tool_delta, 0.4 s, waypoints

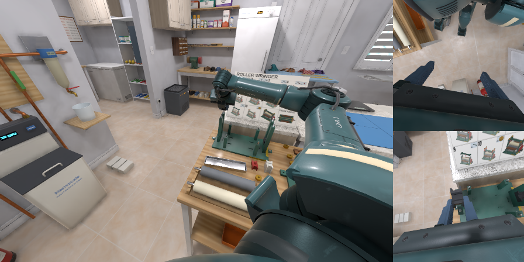R 141 282 628, 22 77 60, 94 -1 -33, 24. L -241 91 15, 0 100 0, -78 0 -62, 110. Base. Head -39 34. Camera 510, 0 57 82, 100 0 0

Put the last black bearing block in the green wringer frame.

R482496522497500504492 L500500500 B499500500
